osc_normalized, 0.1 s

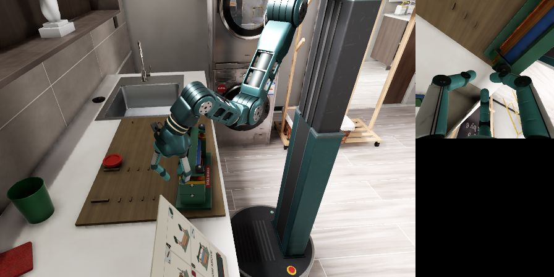R 446 335 183, 0 1 -100, -99 -12 0, 34, tips 0 -28 152, 17 10 149, -24 14 152. Base. Camera 378 884 672, -4 -83 -56, -100 6 -2

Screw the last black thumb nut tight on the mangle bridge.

[0.019, -0.027, 0.004, 0.000, 0.000, 0.000, 0.43, 0.000, 0.000, 0.000, 0.014, 0.005, 0.003, 0.000, 0.000, 0.000, 0.001, 0.000, -0.001]
